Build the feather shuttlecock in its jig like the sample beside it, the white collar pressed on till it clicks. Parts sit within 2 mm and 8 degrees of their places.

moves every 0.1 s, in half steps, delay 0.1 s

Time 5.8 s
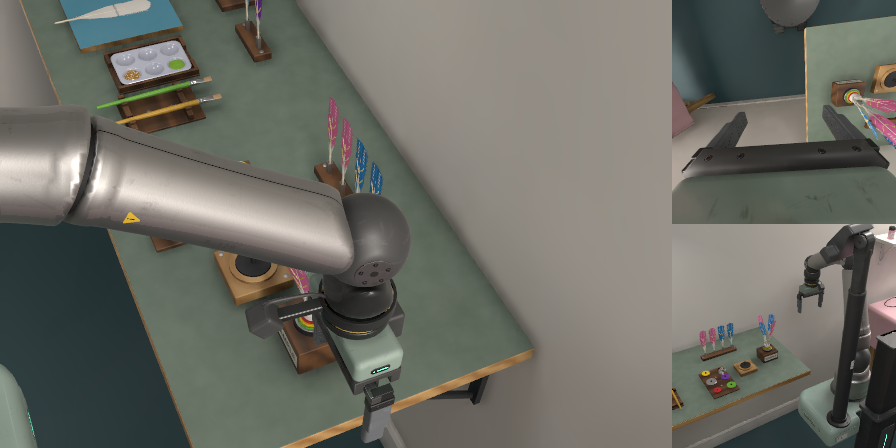C549 R517699370500600500460500592110e436605353

hold
R500494500
R500480500e500482500
R500464500e500464500
R500454500e500456500
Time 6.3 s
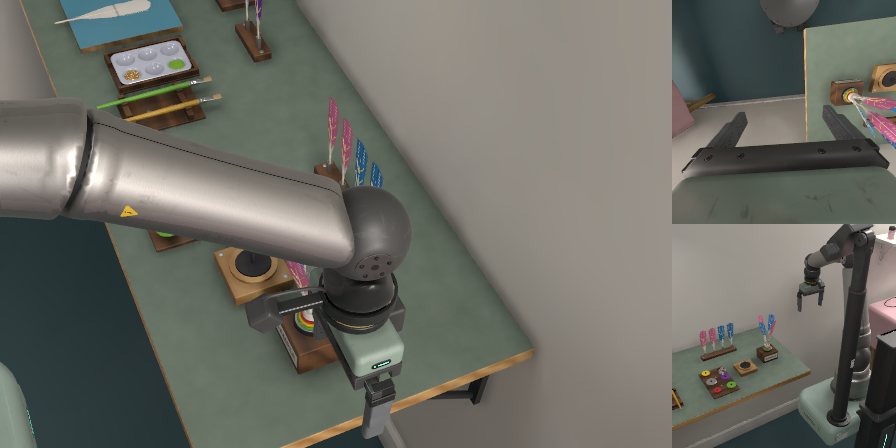C549 R517695370500600500460500592110e436601353

R500452500e498458499
R500456500e498460499
R500462500e500462500
R500474500e504462501
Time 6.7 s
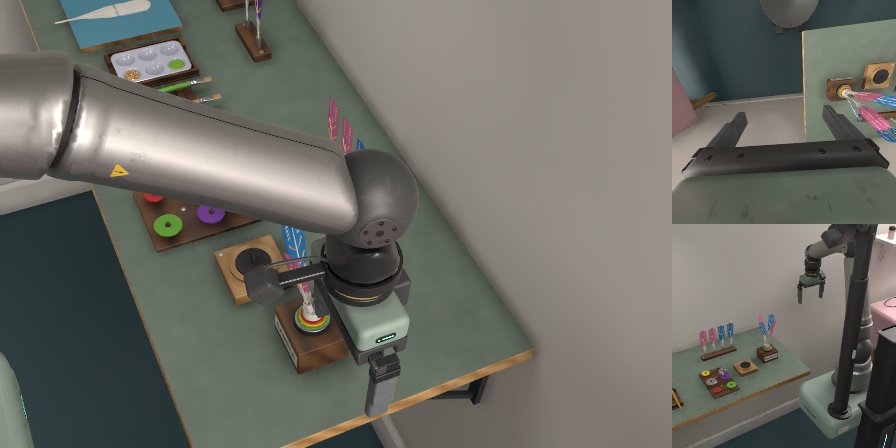C549 R517686370500600500460500592110e435594352

R500490500e506476502
hold
hold
hold
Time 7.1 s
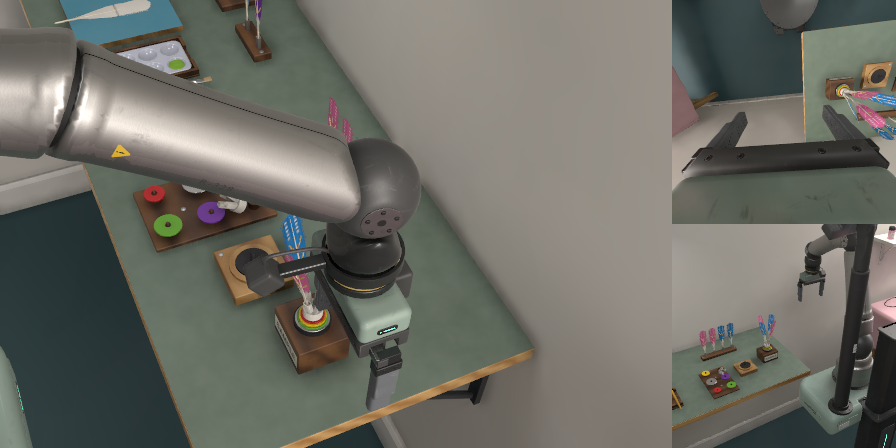C549 R517684370500600500460500592110e436589353

hold
R494500515500504500460
R485502535500512500460
R473506562500520500460
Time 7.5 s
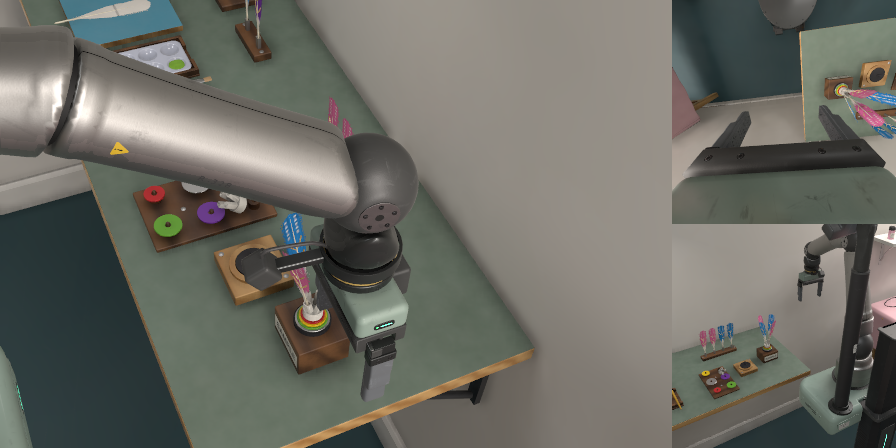C549 R516684374500600500464500593070e435588353

R462508584500526500500
R458510595500530500500
R457510597500532500500
R457510597500532500500
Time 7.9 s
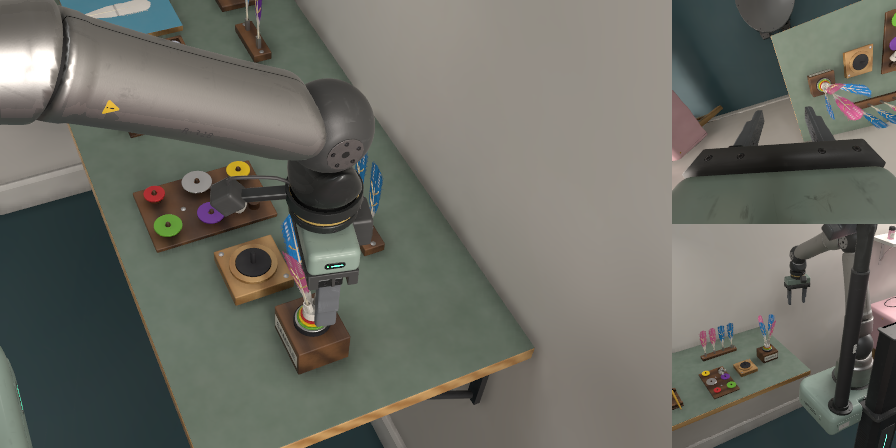C549 R507686394500600500485500599059e434588357

R457512597502532501500
R457514597502532501500
R459518598500532500500
R459524598500534500500
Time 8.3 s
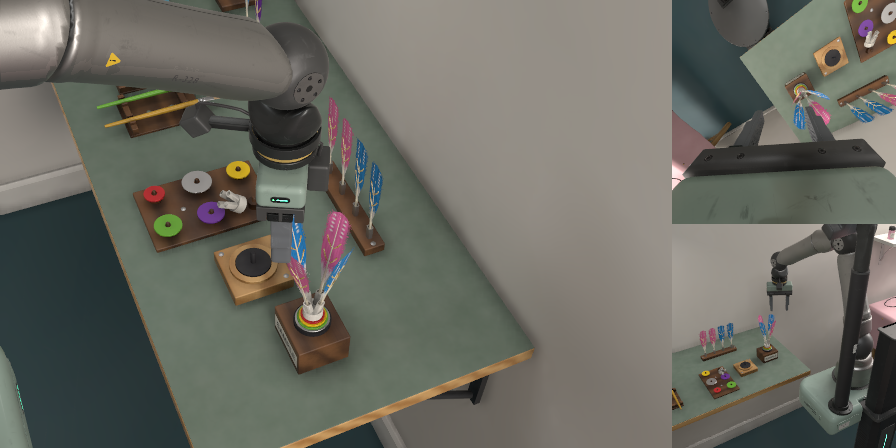C549 R498688413500600500507500600059e434589361

R458526595502534501500
R460530592502532501500
R460536592500532500500
R460542592500534500500
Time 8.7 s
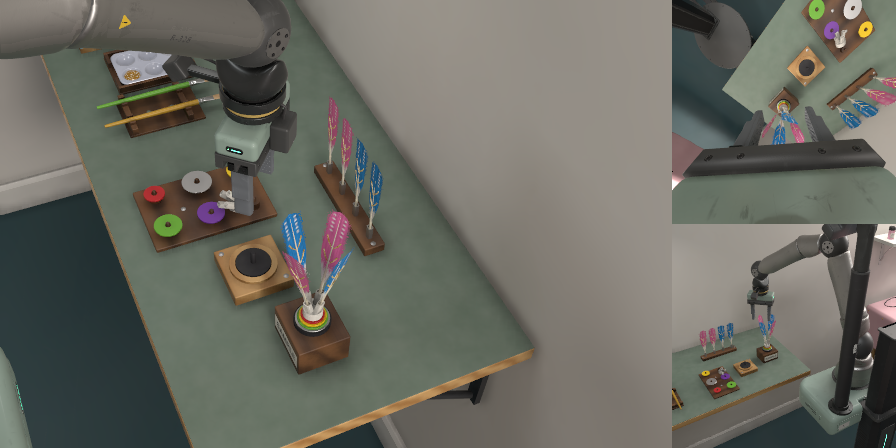C549 R488696436500600499535501594059e438594375

R461546588501534498500
R463550587503532499500
R464554585502532501500
R465558583500534500500
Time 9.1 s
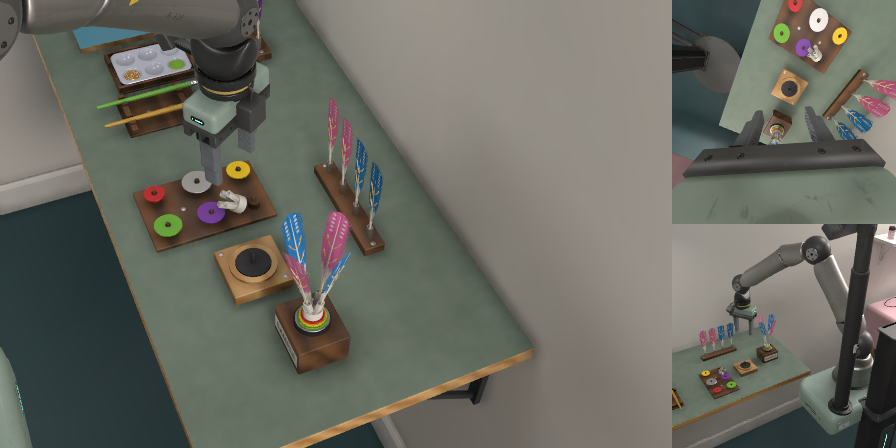C549 R480706454500600500555500584059e440599386

R466562581500534500500
R464564579502532501500
R468566575503530499500
R467566577501530498500
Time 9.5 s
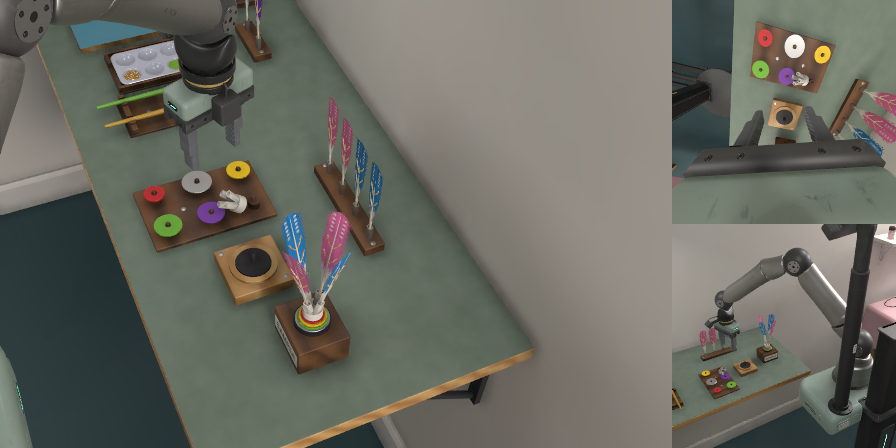C549 R472721474500600500576500565059e440612406

R467568577500532500500
R470570570502530501500
R474572559503524499500
R483572541501516498500
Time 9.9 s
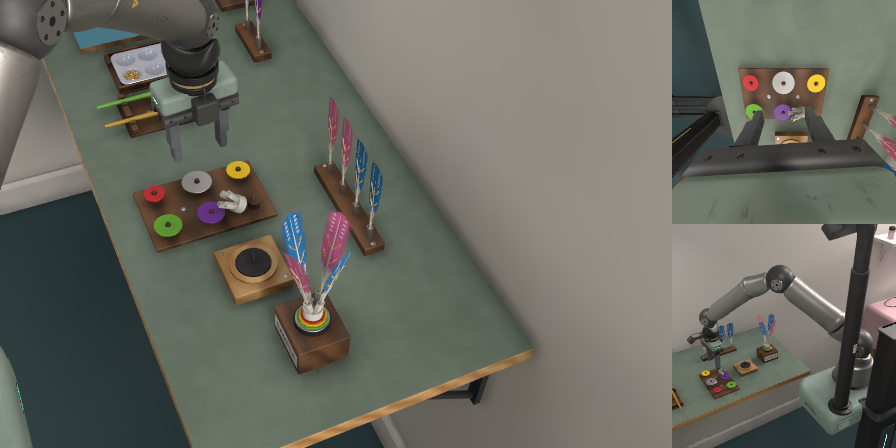C549 R465737489500600500588500547059e437626421

R491566524500510500500
R495554513
R498540506502502501500
R499522502
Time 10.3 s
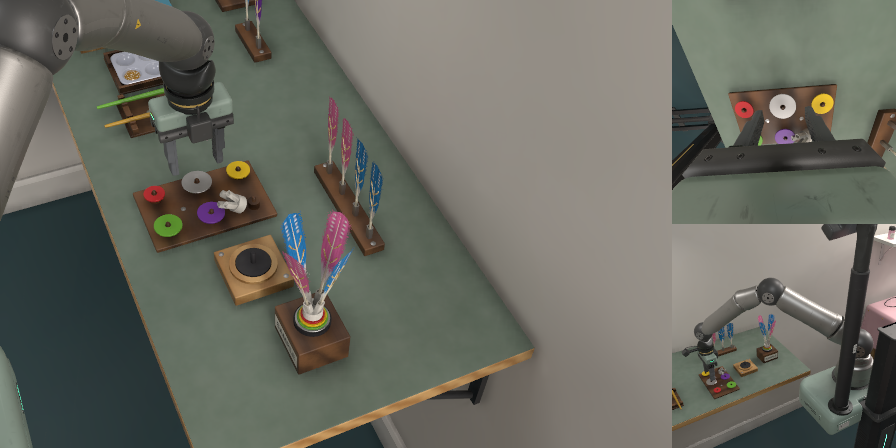C549 R463749493500600500590500543059e437634426

hold
hold
hold
R500512496
R501524492
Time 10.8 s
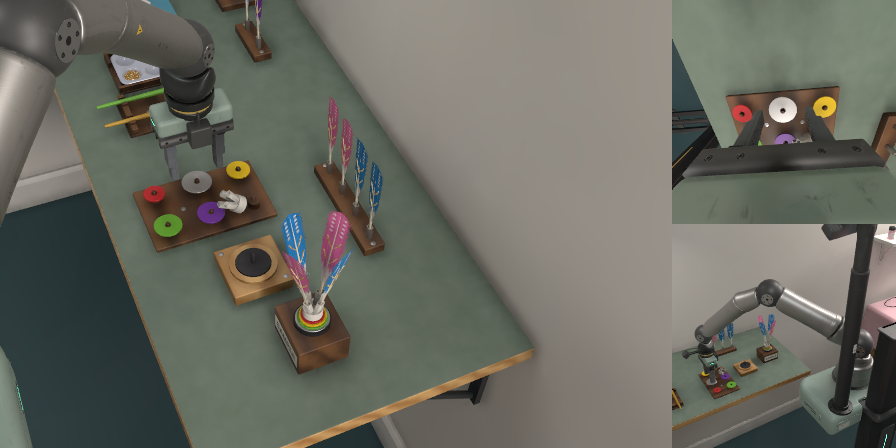C549 R463750493500600500591500542059e437636426

R502528494
R501524496
R499516497
hold
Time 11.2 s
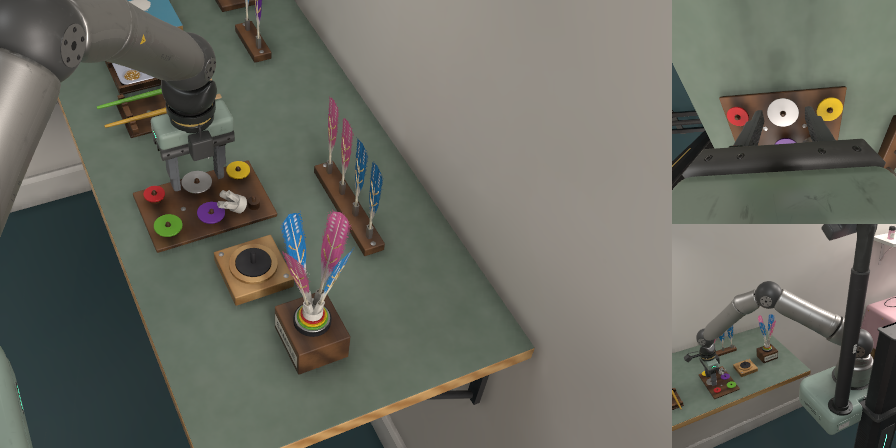C549 R463756491500600500591500542059e438638428

hold
hold
R500500500500500500460
R500500500500500500460
R500500500500500500460
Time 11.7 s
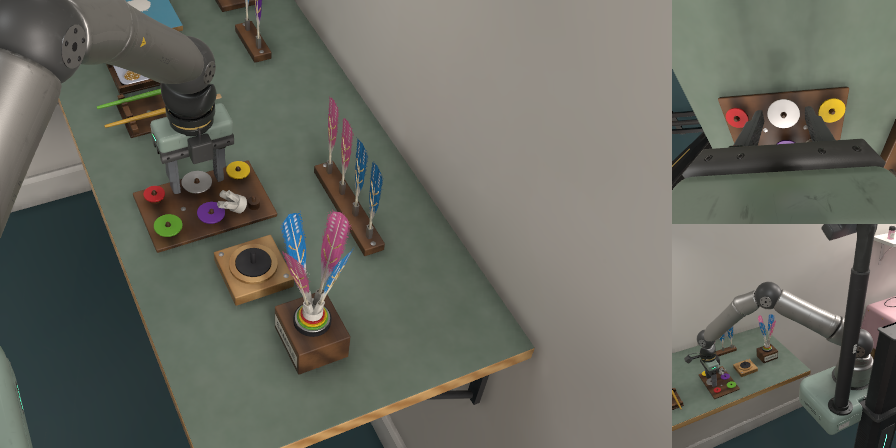C549 R463757491500600500591500542051e438638428

R500500500500500500490
R500492500500500500490
R500480500500500500490
R501464496
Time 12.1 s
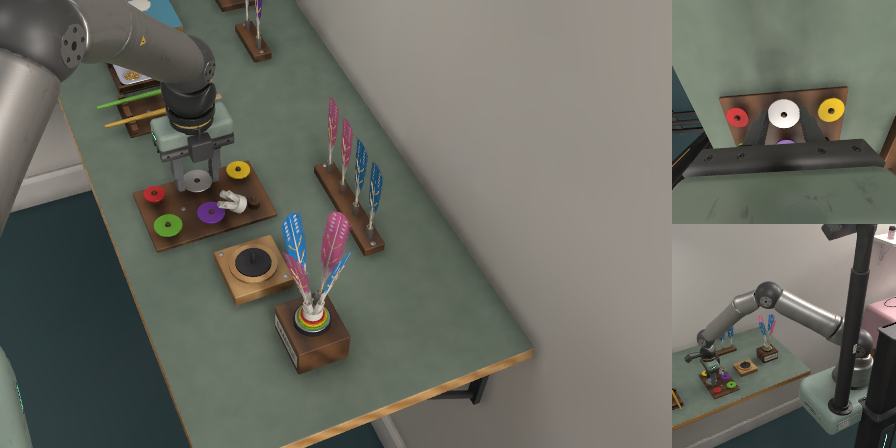C549 R463754491500600500591500542044e437637427

R503446491
R517448472
R537468441
R550486423
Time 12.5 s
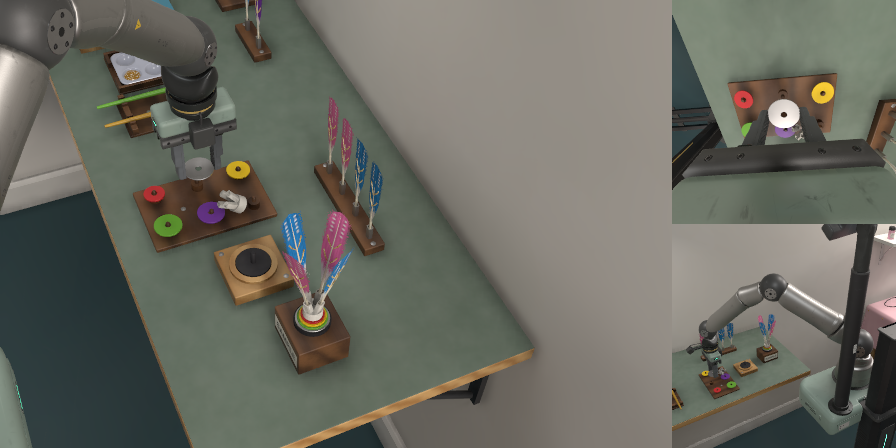C549 R467745484500600500591500542044e438628421

R552496417
R551500414
R553500415e537470458
R552500417e537474458
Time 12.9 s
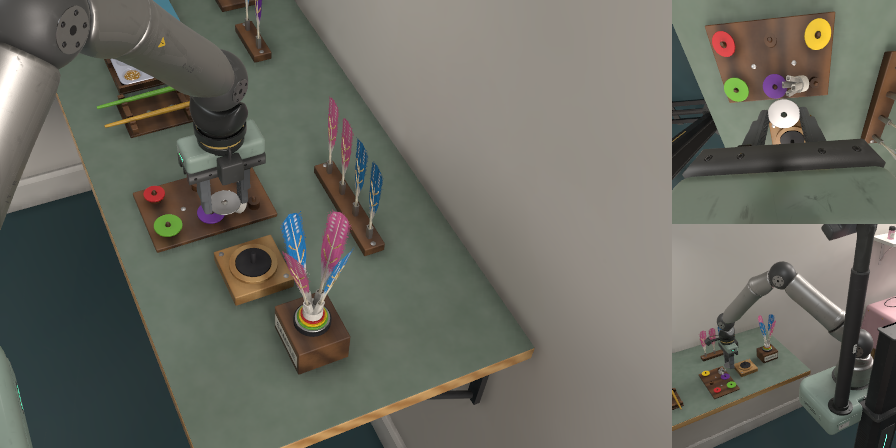C549 R478744468500600501591500542044e443622415

R549502420e534480461
R538508437
R521518465
R509520488
